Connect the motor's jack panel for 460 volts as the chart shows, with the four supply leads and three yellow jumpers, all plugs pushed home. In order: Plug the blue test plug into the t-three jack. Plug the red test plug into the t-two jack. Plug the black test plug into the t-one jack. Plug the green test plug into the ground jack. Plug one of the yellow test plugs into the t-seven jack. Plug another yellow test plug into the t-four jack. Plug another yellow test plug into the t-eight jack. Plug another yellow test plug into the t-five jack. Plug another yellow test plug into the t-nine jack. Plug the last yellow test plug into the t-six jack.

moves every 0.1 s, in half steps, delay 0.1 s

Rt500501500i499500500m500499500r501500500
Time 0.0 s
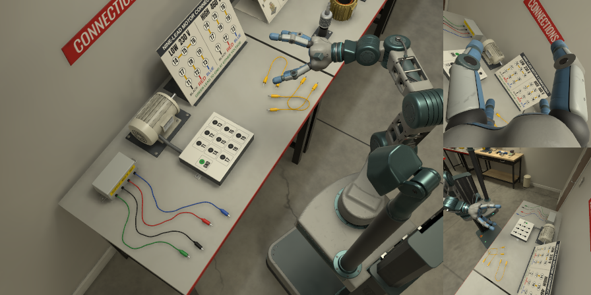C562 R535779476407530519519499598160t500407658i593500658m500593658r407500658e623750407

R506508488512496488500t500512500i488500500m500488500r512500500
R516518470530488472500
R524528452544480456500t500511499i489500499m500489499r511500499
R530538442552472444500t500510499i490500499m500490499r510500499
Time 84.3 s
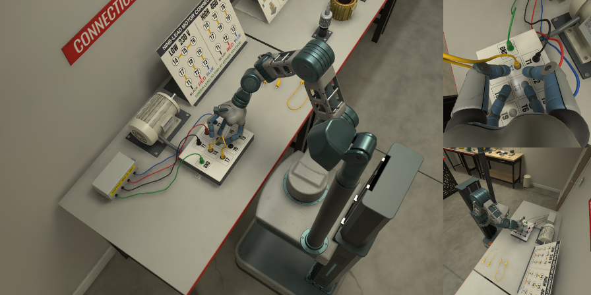C562 R482860449454580460507548587047t500469658i528500657m500535659r468500658e555758454

R546484542
R526492524t500501500
R508498508
hold
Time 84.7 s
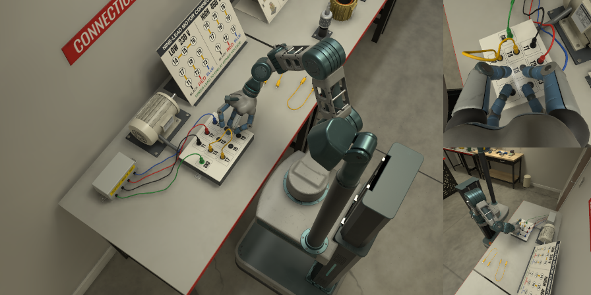C562 R492856457454579460507548587037t500472658i528500657m500528658r472500657e562757455

hold
R520504518508498496500
R540506536518498490500
R560508552526498484500
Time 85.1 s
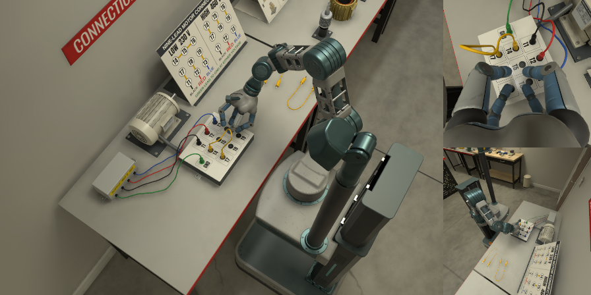C562 R493856458456581461507546588037t500472658i528500657m500528658r472500657e563757455

R568510562530496480500e536494468
R574510568532494478500e534494468
R576510568534494478500
R574512568534494476500
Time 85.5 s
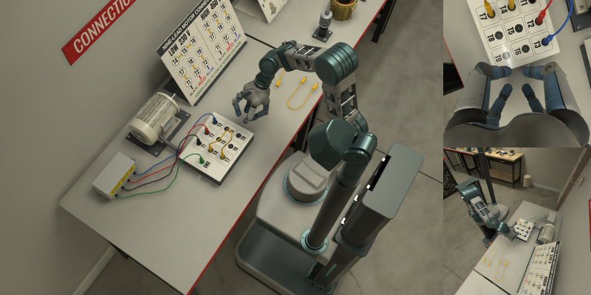C562 R510859473469593481509523597037t500472658i528500657m500528658r472500657e570755449

R574510568534494474500
R576510568534494472500
R574510568534492472500
R574508568534492470500
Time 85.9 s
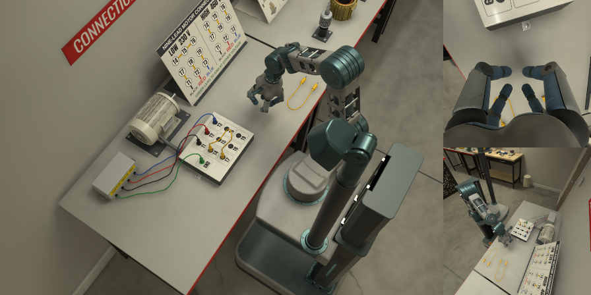C562 R527861488487599503506498600037t500472658i528500657m500528658r472500657e573753444

R576508568534492468500
R574508568532492466500
R574508570532492466500
R574508570532492466500
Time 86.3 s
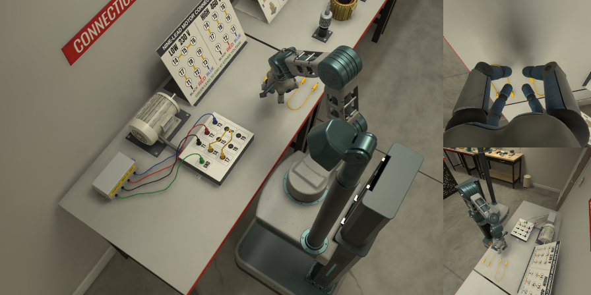C562 R543863503508597525497475597037t500472658i528500657m500528658r472500657e572753444

R576508568530492464500
R574508568530492462500e464526530
R570508566528492464500e462532534
R558506554524494470500e462526534
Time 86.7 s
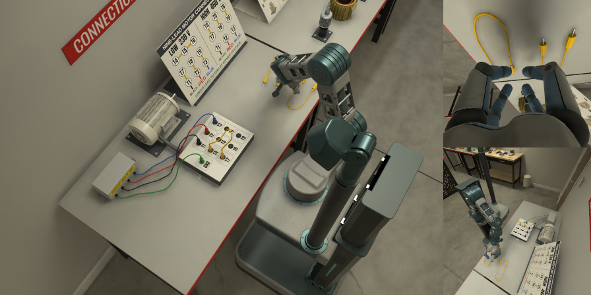C562 R558864516527586542485460591037t500472658i528500657m500528658r472500657e566756449

R542506542518496476500
R522504522510498486500
R508500508
hold
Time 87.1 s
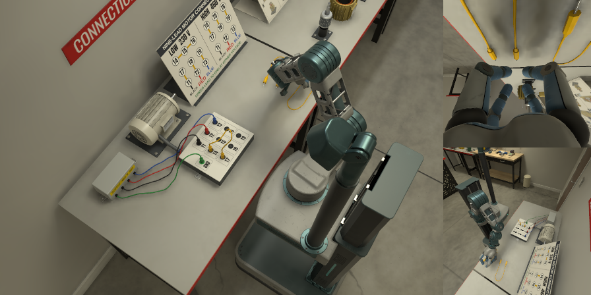C562 R568865526539575553475453585037t500472658i528500657m500528658r472500657e560760455

hold
R502526498500496498500
R504550498500492500500
R504556498
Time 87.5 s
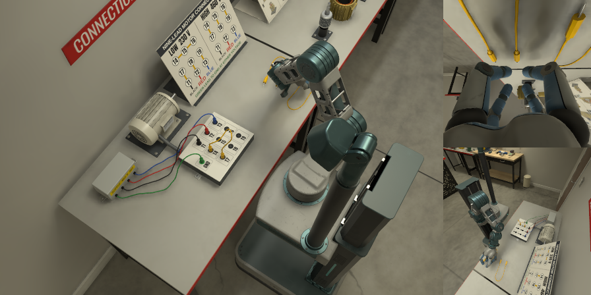C562 R568868525539574554473453584037t500472658i528500657m500528658r472500657e559761456

R502548498t500501500m500499500
R500530500t500504498i495500498m500493497r506500498
R498514500t500505500i496500500m500494500r505500500
R502506500t500504500
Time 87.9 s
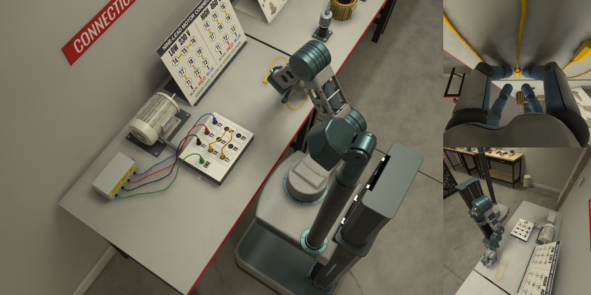C562 R569877526538575555472453584031t500475657i526500656m500525657r474500657e555766461

R502506500t500508501i492500501m500493501r508500501
R502508500t500504500i492500501m500495500r504500500
R500508500t500499500i502500501m500495500r505500500
R500508500t500502499i499500499m500497499r502500499
